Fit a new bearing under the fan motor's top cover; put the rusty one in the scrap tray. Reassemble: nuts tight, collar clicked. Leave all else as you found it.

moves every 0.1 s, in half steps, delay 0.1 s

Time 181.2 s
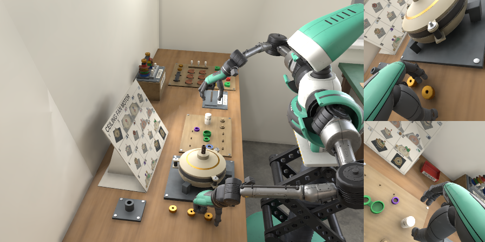C531 R541693622500600500401500510056t515511624i524582625m507582626r490540566l479539560e623648683 L529729469500600500563500422063t515493625i524414625m506414625r490460565l478460558e619656429

L500476500500496500500l501501501
L500448500500492500500
L500420500500484500500
L500402500500476500500
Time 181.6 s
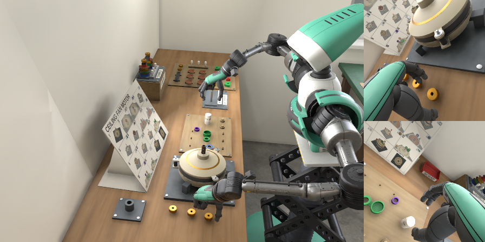C531 R541693622500600500401500510056t515511624i524582625m507582626r490540566l479539560e623648683 L529721469500600500566500425063t515493625i524414625m506414625r490460566l479461560e621656429

L500392500500470500500
L500390500500466500500
L499392510500462500500
L498400527498460499500
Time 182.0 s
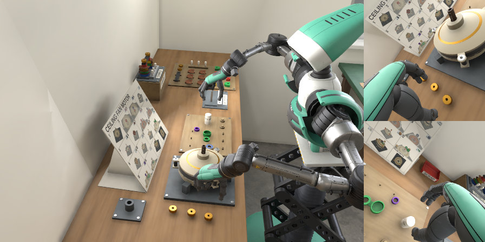C531 R541693622500600500401500510056t515511624i524582625m507582626r490540566l479539560e623648683 L529698469500600501582501442063t515493625i524414625m506414625r490460566l479461560e626657429

L498426558498460499500
L496456588500458500500
L495482605500458500500
L495494611502458501500
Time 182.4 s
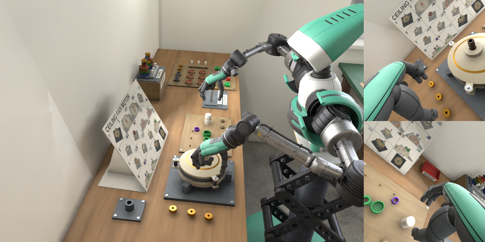C531 R541693622500600500401500510056t515511624i524582625m507582626r490540566l479539560e623648683 L528684483500600500595500469063t515493625i524414625m506414625r490460566l479461560e621654429

L495500611502460501500
L495500611502464501500
Re500498500 L495502608502468501500e392450551
L496504601502474501500e400452560
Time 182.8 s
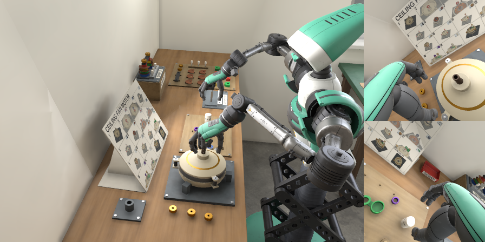C531 R541693622500600500401500510056t515511624i524582625m507582626r490540566l479539560e623648683 L527684507500600500600500497063t515493625i524414625m506414625r490460566l479461560e601646434

L497512576500480500500e424470551
L500524547501488498500e453490534
L500518521e480494517
L500508506e495500503
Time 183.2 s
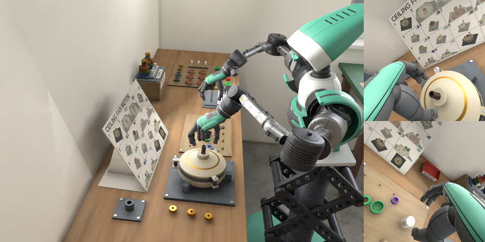C531 R541694622500600500401500510056t515511624i524582625m507582626r490540566l479539560e623648683 L526687522500600500600500509063t515493625i524414625m506414625r490460566l479461560e584639444

hold
hold
L501518498
L501536498
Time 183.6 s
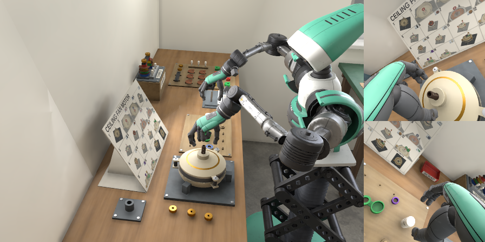C531 R541693622500600500401500510056t515511624i524582625m507582626r490540566l479539560e623648683 L526688522500600500600500509063t515493625i524414625m506414625r490460566l479461560e583639445

L501546498
L501546498
L501540498
L502532501
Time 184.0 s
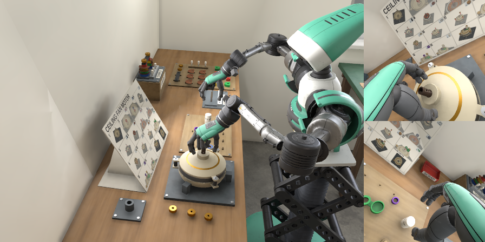C531 R541693622500600500401500510056t515511624i524582625m507582626r490540566l479539560e623648683 L526698521501600500600499509063t515493625i524414625m506414625r490460566l479461560e583642445

L502516501
L500504500
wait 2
Rt500501500m500499500 Lt500498500i500503500m500503500
Rt500508500i499496500m500496499r500500499l500500499 Lt500492500i500508500m500508500
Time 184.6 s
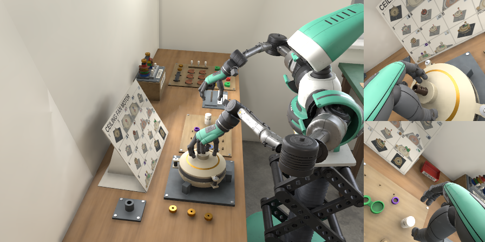C531 R541693622500600500401500510056t515511624i524582625m507582626r490540566l479539560e623648683 L526701521500600500600500509063t515493625i524414625m506414625r490460566l479461560e583644445

Rt500502500i500498500m500498500r500499500 Lt500489500i500512500m500512500
Rt500510499i499495500m500495499r500500499 Lt500489500i500511500m500511500
Rt500498500i500501500m500501500r500500501 Lt500492500i500505500m500505500
Rt500497500l500500501 Lt500497500i500499500m500499500
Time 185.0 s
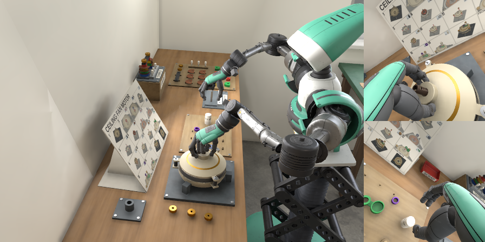C531 R541693622500600500401500510045t515518624i523578625m507578625r490540566l479539559e623648683 L526701521500600500600500509041t515482625i524425626m506425626r490460566l479461560e583644445

Lt500496499i499504499m500504499
Lt501484496i499511498m500510497r500500498l500500498
Lt502473493i498517497m500516495r500500497l500500497
Rr500500499 Lt503471491i498517496m500517494l501500497
Lt503470491i498518496m500518494r500500497l501499497
